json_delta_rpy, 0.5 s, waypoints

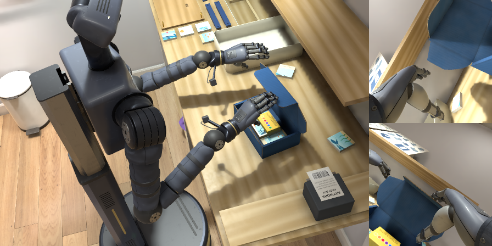R 504 -170 965, 86 4 -51, 50 12 86, 96, tips 16 -12 123, 21 106 124, 4 106 126, -13 107 122, -27 103 103. L 650 98 924, 81 -6 -58, -45 58 -68, 96, tips 15 12 123, 21 -105 125, 4 -106 125, -13 -107 122, -28 -104 102. Base. Camera -60 -965 2030, 21 63 -75, 88 -45 -13

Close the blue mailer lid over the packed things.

{"right": {"position": {"x": 2.9, "y": -113.0, "z": -36.1}, "rotation": {"roll": -12.9, "pitch": 3.8, "yaw": 2.5}, "thumb": {"thumb_x": -0.1, "thumb_y": -0.1, "thumb_z": 0.3}, "index": {"index_x": -0.3, "index_y": -0.7, "index_z": 0.3}, "middle": {"middle_x": 0.0, "middle_y": -0.4, "middle_z": 0.4}, "ring": {"ring_x": 0.0, "ring_y": -0.1, "ring_z": 0.0}, "little": {"little_x": -0.6, "little_y": 1.1, "little_z": -0.8}}, "left": {"position": {"x": 0.0, "y": -0.7, "z": 0.2}, "thumb": {"thumb_x": 0.1, "thumb_y": 0.2, "thumb_z": 0.3}, "index": {"index_x": 0.0, "index_y": -1.2, "index_z": -0.1}, "middle": {"middle_x": 0.0, "middle_y": -0.2, "middle_z": 0.0}, "little": {"little_x": 0.0, "little_y": -0.2, "little_z": 0.1}}}
